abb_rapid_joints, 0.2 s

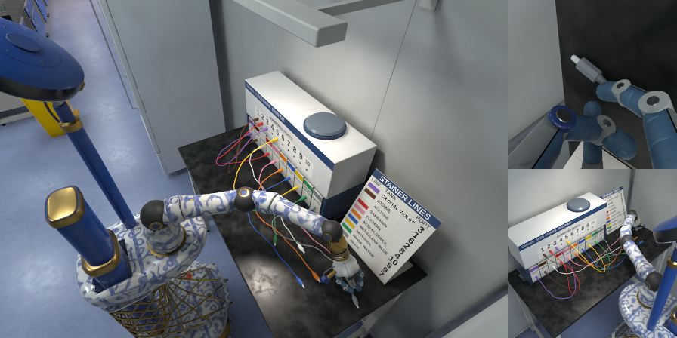R joints 15 85 -86 47 -108 -57 57, 591 -531 873, 12 -57 -81, 45 76 -47, 21, tips 0 28 102, 12 7 146, -12 7 147. Torso joints 481. Base. Camera 114 -739 1892, 31 64 -70, 88 -47 -3
MoveAbsJ [14.5,84.9,-86.4,47.3,-107.6,-56.7,56.6], vmax, fine, tool0;
g_MoveTo 20.9;
Set_thumb [0.0,28.1,102.3];
Set_index [11.8,6.7,146.2];
Set_middle [-11.7,7.0,146.5];
Set_torso [481.4];
Set_base [0.0,0.0,0.0];

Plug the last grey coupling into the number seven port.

MoveAbsJ [15.2,85.2,-86.8,46.1,-108.6,-58.1,56.8], vmax, fine, tool0;
Set_thumb [0.0,28.1,102.0];
Set_index [11.8,6.6,146.2];
Set_middle [-12.2,6.9,146.5];
